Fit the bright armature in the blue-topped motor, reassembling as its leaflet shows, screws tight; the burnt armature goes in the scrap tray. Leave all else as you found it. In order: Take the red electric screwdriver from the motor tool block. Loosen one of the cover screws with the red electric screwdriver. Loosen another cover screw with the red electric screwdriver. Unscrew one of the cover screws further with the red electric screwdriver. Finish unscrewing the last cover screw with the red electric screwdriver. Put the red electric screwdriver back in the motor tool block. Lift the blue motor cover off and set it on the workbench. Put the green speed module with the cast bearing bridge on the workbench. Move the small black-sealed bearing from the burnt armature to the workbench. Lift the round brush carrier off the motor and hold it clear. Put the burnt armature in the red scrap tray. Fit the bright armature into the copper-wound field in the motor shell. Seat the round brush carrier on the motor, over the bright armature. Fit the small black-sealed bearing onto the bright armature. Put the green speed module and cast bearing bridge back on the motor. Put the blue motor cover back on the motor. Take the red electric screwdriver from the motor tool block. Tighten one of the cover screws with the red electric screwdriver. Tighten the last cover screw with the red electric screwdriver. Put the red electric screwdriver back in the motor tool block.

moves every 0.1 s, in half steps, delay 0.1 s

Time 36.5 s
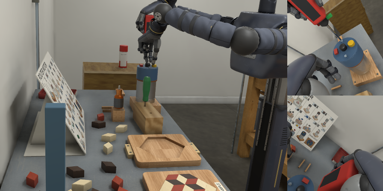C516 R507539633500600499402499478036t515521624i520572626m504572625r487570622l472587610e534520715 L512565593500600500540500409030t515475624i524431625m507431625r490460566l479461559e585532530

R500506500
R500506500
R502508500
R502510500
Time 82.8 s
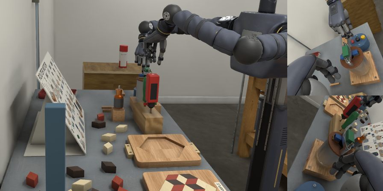C516 R508588658500600500493500400033t515522624i524571626m506571625r490541566l479539560e555540744 L517565594500600500552500415033t514477624i524430625m507430625r490460566l479461559e588539526

R501450470498534500500
R501454470498534502500
R503464472500532500500
R503472476500528500500
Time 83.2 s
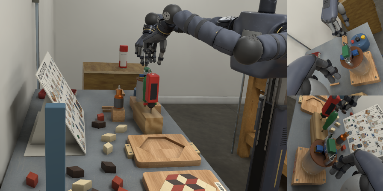C516 R508577652500600500467500406034t515522624i524571626m506571625r490541566l479539560e554538743 L517565594500600500552500415033t514477624i524430625m507430625r490460566l479461559e588539526

R503478476500528500500
R503488476500528500500
R503494476500528500500e482490484
R501498474500530500500e480496480
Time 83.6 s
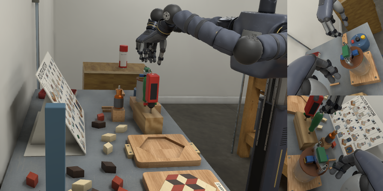C516 R508573646500600500447500415034t515522624i524571626m506571625r490541566l479539560e551538740 L517565594500600500552500415033t514477624i524430625m507430625r490460566l479461559e588539526

R503500472500532500500e477498475
R503502470500534500500e475500473
R503500470500536500500
R503498470500536500500
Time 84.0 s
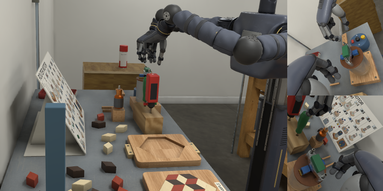C516 R509573641500600500431500428034t515522624i524571626m506571625r490541566l479539560e546537735 L517565594500600500552500415033t514477624i524430625m507430625r490460566l479461559e588540526

R503498470500536500500
R503500470500536502500
R503500470500534502500
R501500472500532500500
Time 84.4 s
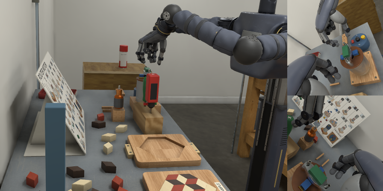C516 R509573634500600500412499453034t515522624i524571626m506571625r490541566l479539560e539537726 L517565594500600500552500415033t514477624i524430625m507430625r490460566l479461559e588540526

R501500476502528500500
R502500480502524500500
R502500484500518500500
R502502488500512500500
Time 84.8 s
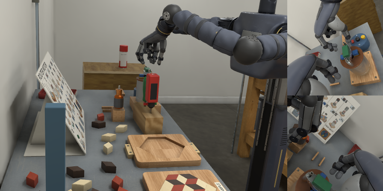C516 R509573628500600500404500473033t515522624i524571626m506571625r490541566l479539560e533538716 L517565594500600500552500415033t514477624i524430625m507430625r490460566l479461559e588540526

R502502494500508500500
hold
R500500500
hold
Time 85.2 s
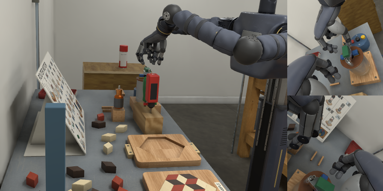C516 R510573627499600500402499479033t515522624i524571626m506571625r490541566l479539560e532538712 L517565594500600500552500415033t514477624i524430625m507430625r490460566l479461559e588540526

hold
R500518498t500499500i500501500m500502500
R500534500500502498500
R498536500
R498528500500502500500
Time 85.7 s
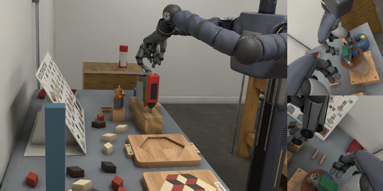C516 R510577627500600500402500480035t515522624i524572626m506572625r490541566l479539560e532540712 L517565594500600501552500415033t514477624i524430625m507430625r490460566l479461559e588540526

R500516500
hold
hold
Rt500505500i500495500m500495500
Rt500506500i500494500
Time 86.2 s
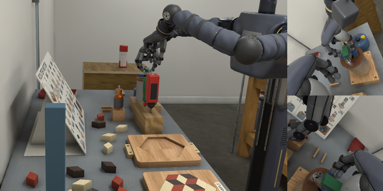C516 R509581627500600500402500481036t515522624i524572626m506572626r490541566l479539560e532541712 L517565594500600500552500415033t514477624i524430625m507430625r490460566l479461559e588540526

Ri500494500m500495500
Rt500505500i500494500m500494500
Rt500504500i500494500m500495500
Rt500504500i500494500m500494500
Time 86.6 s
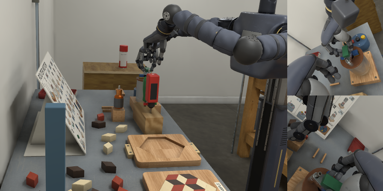C516 R509581627500600500402500481023t515528624i524565626m506566626r490541566l479539560e532541712 L517565594500600500552500415033t514477624i524430625m507430625r490460566l479461559e588540526

Rt500501499i500498499m500499499
Rt501506498i499497498m500497498r500500499l500500499
Rt501510497i499496498m500496497r500500497l501500497
hold
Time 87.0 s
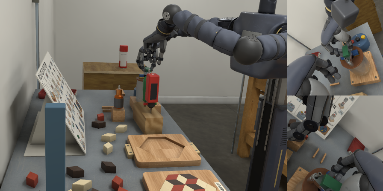C516 R509581627500600500402500481019t515529624i524562625m506564625r490541565l478539559e532541712 L517565594500600500552500415033t514477624i524430625m507430625r490460566l479461559e588540526

Rt501508498r500500497l501501497
Rr500500497l501501497
hold
Rr500500497l500500498
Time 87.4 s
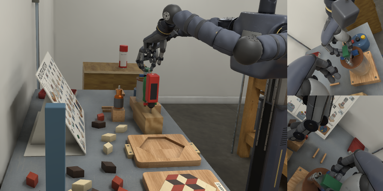C516 R509581627500600500402500481019t515529624i524562625m506564625r490541561l479540555e532541712 L517565594500600500552500415033t514477624i524430625m507430625r490460566l479461559e588540526

R500496500
R500492500r500501497l500500498
R500492502
R500494502500498500500
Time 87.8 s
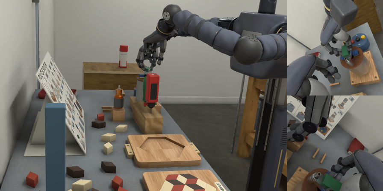C516 R509580627500600500402500481019t515529624i524562625m506564625r490541558l479540553e532541712 L517565594500600500552500415033t514477624i524430625m507430625r490460566l479461559e588540526

R500496500500502500500t500508498r499501499l500501499
R502496498
R500498498
R498498500500498500500r500501499l500501499
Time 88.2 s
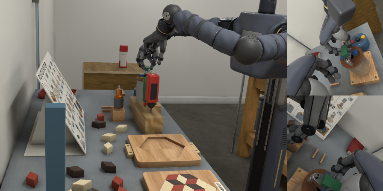C516 R509579627500600500402500482019t515529624i524562625m506564625r490542557l479541552e532541712 L517565594500600500552500415033t514477624i524430625m507430625r490460566l479461559e588540526

R502498500
R504498502500502500500
R502496502
R500494500500500500500
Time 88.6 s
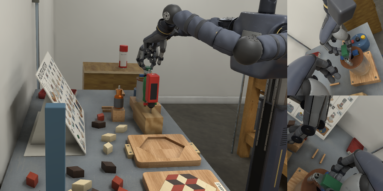C516 R509579627500600500402500481018t515530624i524563625m506563624r490543556l478541551e532541712 L517565594500600500552500415033t514477624i524430625m507430625r490460566l479461559e588540526

R500496500500498500500
hold
hold
R500484500e500486502
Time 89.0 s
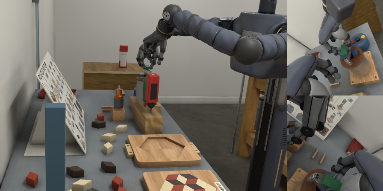C516 R509578627500600500402500481018t515530624i524562625m506563624r490543556l478541551e532541712 L517565594500600500552500415033t514477624i524430625m507430625r490460566l479461559e588540526

R500466500
R500454500
R500452500
R500454500
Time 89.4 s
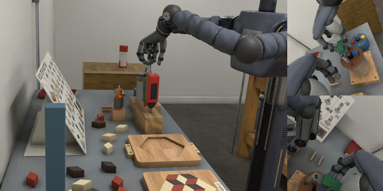C516 R509571627500600500402500481018t515530624i524562625m506563624r490543556l478541551e532537712 L517565594500600500552500415033t514477624i524430625m507430625r490460566l479461559e588539526

R500464498
R500478500
hold
hold
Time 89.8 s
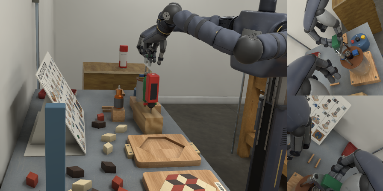C516 R509564627500600500402500481018t515530624i524562625m506563624r490543556l478541551e531534711 L517565594500600501552500415033t514477624i524430625m507430625r490460566l479461559e588539526

hold
R488498504
R474498509t502508498i499495499m500497500
R452500519
R431504526
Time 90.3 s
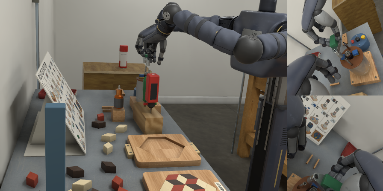C516 R507564627500600500402500481018t515530624i524562625m506563624r490543556l478541551e532534712 L517565594500600501552500415033t514477624i524430625m507430625r490460566l479461559e588539526

R421522532
R419542532502500500500
R423560530
R429572526500500502500
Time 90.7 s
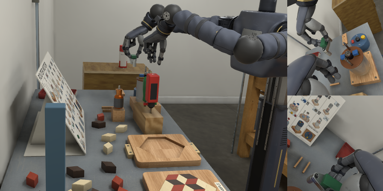C516 R492568633501600500402501481018t515530624i524563626m506563625r490543556l478541551e533537716 L517565594500600500552500415033t514477624i524430625m507430625r490460566l479461559e588539526

R435578527e506526506
R437578527e504524502
R435576527500502502500e502522498
R435576525
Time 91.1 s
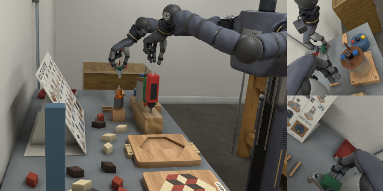C516 R475585640501600501402501481018t515530624i524563626m506563625r490543556l478541551e535542717 L517565594500600500552500415033t514477624i524430625m507430625r490460566l479461559e588539526

R435576523500500502500
R439576523
R448568521
R458560515500500502500
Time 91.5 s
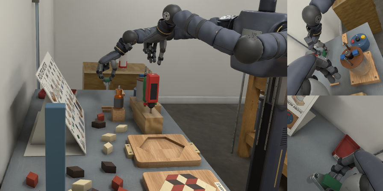C516 R460602646500600501402501481018t515530624i524563626m506563625r490543556l478541551e534548714 L517565594500600500552500415033t514477624i524430625m507430625r490460566l479461559e588539526

R476554507
R492548502
R500536498
R500524498
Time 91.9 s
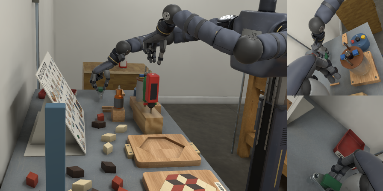C516 R454614648500600502402500481018t515530624i524563626m506563625r490543556l478541551e534553710 L517565594500600500552500415033t514477624i524430625m507430625r490460566l479461559e588539526

R500512500
Rt500508498
hold
hold
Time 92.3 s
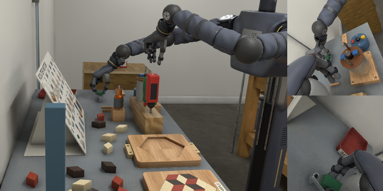C516 R454617648499600501402500481018t515530624i524563626m506563625r490543556l478541551e534555710 L517565594500600500552500415033t514477624i524430625m507430625r490460566l479461559e588539526

Rt500504499i500497499m500498499
Rt501500500i500500501m500499500
Rt500498500i500502500m500502500
Rt500497500i500503500m500503500
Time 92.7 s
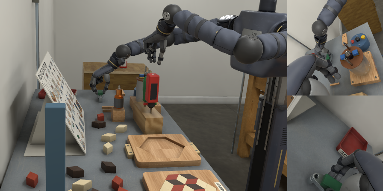C516 R454617648499600501402500481019t515529624i524563626m506563625r490543556l478541551e534555710 L517565594500600500552500415033t514477624i524430625m507430625r490460566l479461559e588539526

Rt500497500i500504499m500505500
Rt500493500i500509500m500508500r500499502l500499501
Ri500507500r500497503l501497503
Rt500497500r500498506l501498505
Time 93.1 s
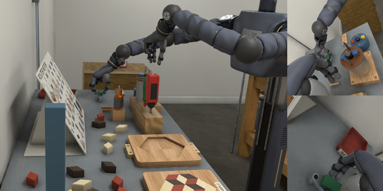C516 R454617648499600501402500481029t515525624i524568626m507569625r490542556l478541551e534555710 L517565594500600500552500415033t514477624i524430625m507430625r490460566l479461559e588539526

Rr500499504
Rr500500503l500500502
R500494500r500500502l500500502
R500480500r500500502e498486504
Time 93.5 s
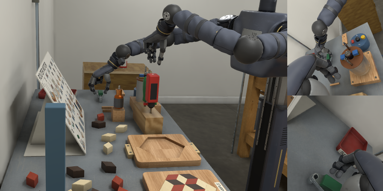C516 R454617648499600501402500481036t515521624i524572626m507572625r490540562l479539556e534555710 L517565594500600500552500415033t514477624i524430625m507430625r490460566l479461559e588539526

R500468500r500500502e496478506
R502464500r500500502l501500502e498480508
R502472498r500500502e500488506
R500486498r500500502e500498500
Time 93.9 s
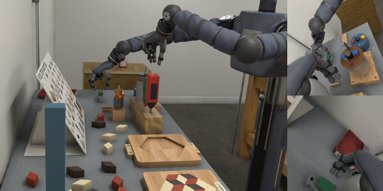C516 R454613648499600501402500481036t515521624i524572626m507572625r490540564l478539557e533551711 L517565594500600500552500415033t514477624i524430625m507430625r490460566l479461559e588539526

Rl500500501
hold
hold
Rt500499500i500502500m500499500
Rt500492502i498510502m499490494
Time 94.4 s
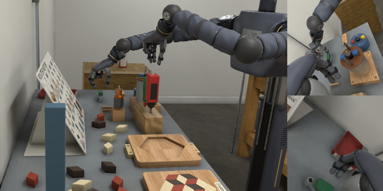C516 R454610648499600501402500481036t515521624i524573626m507572625r490540566l479539559e533551711 L517565594500600500552500415033t514477624i524430625m507430625r490460566l479461559e588539526

Rt500480502i496521501m498475477
Rt500472499i496527498m499475462
Rt500475497i494522496m500484460
Ri497512497m501496474
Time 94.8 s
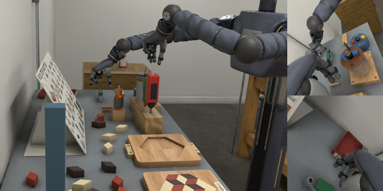C516 R454610648499600501402500481059t515498625i520598626m505546593r490540566l479539560e533551711 L517565594500600500552500415033t514477624i524430625m507430625r490460566l479461559e588539526

Ri496504499
Ri498501500m500500496
Ri498500500m500499498
R502498500t500503501i499497501
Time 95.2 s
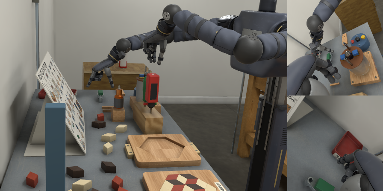C516 R454610648499600501402500481072t515488623i516606624m506544575r490540566l479539560e533551711 L517565594500600500552500415033t514477624i524430625m507430625r490460566l479461559e588539526

R514488496500494500500t500512501i499489501
R530474491500488500500t500511501i500488501
R548458483500480500500t500512500i500488498
R565444475500472500500t500509496i500488489
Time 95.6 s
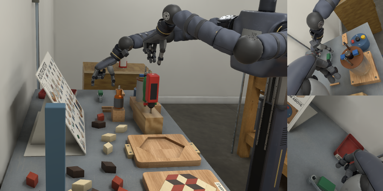C516 R459606646499600501403500475055t515499624i515593625m506543574r490540566l479539560e534550713 L517565594500600501552500415033t514477624i524430625m507430625r490460566l479461559e588539526

R575434472500468500500t500511490i501486483
R579432470500468498500t501512483i501489485
R581432470500466498500t501509486i502490493
R581432470500466498500t501511492i501497499e509472524
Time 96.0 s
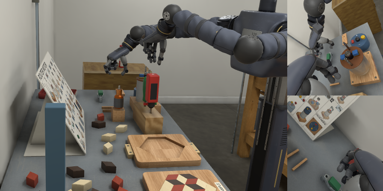C516 R473594641498600501410499456033t516512615i516577609m506543574r490540566l479539560e537545721 L517565594500600501552500415033t514477624i524430625m507430625r490460566l479461559e588539526

R579432470498466498500t500507498i500498500e506470516
R579434470500466496500t500502499i500496499m500500499r500500499l500500499
R577442470500468498500t500498500i500497500m500501500r499500500l500501500
R573454472500470498500t500502499r499500500l500500501
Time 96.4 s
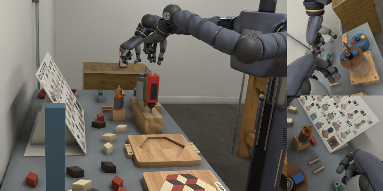C516 R492578634499600501426500432021t516521607i517571607m506543574r490540566l479539559e538540725 L517565594500600500552500415033t514477624i524430625m507430625r490460566l479461559e588539526

R567480475500470498500t500501500i500499500r500501500l501500500
R561504477498474498500t500503499i501496499m500500498r501500498l500500498
R546516483498480498500t501500500i500499500m500499500r501500500l501500500
R528518489500488498500t501501500i500501500l500500501
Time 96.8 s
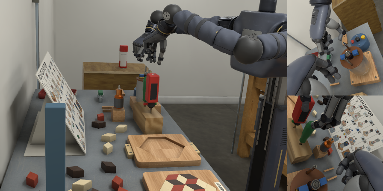C516 R506575628499600500442499419019t516522606i517568607m506544573r490540565l479539558e539539726 L517565594500600501552500415033t514477624i524430625m507430625r490460566l479461559e588539526

R514512492500494498500t500501500
hold
hold
hold
R500516502
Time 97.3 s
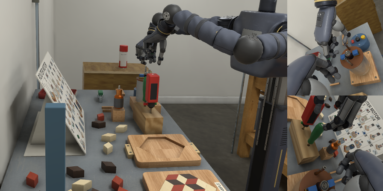C516 R509577627500600500445500416018t517524606i517570607m506543574r490540566l479539560e539540726 L517565594500600501552500415033t514477624i524430625m507430625r490460566l479461559e588539526

R500532502
R502540500
R502540500
R500534500
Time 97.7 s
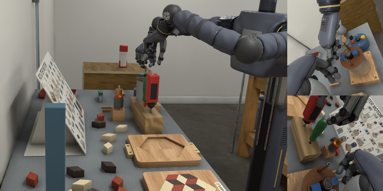C516 R509581627500600500445500416018t517524606i517570607m506543574r490540566l479539560e539542726 L517565594500600500552500415033t514477624i524430625m507430625r490460566l479461559e588539526

R500522500
R500512500
hold
hold
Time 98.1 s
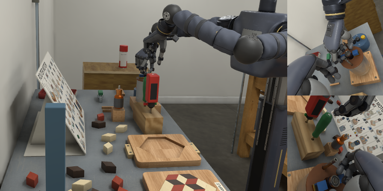C516 R509588627500600500445500416018t517524606i517570607m506543574r490540566l479539560e540544726 L517565594500600500552500415033t514477624i524430625m507430625r490460566l479461559e588539526

hold
Rt500505500i500495500
hold
Rt501504500i501495500
Ri501495500
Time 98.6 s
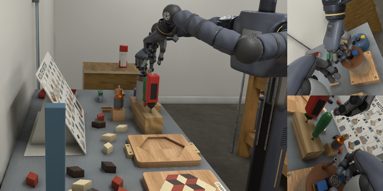C516 R509588627500600500445500416012t517528606i517566608m506543574r490540566l479539560e540544726 L517565594500600500552500415033t514477624i524430625m507430625r490460566l479461559e588539526

Rt500501500i500495500
Rt500502500i500495500
R502500500t500503500i500501500
Rt500500499i500499499
Rt500502499i501496498m500501498r500500498l500500498
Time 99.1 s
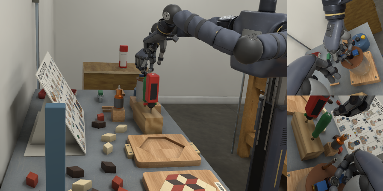C516 R509588627500600500445500416008t517529606i518563608m506543574r490540566l479539560e540544726 L517565594500600501552500415033t514477624i524430625m507430625r490460566l479461559e588539526

Rm500500497r500500497l501500497
Ri501495498m500500497
Rt500503499m500500497r500500497l501500497
Rm500500497r500500497
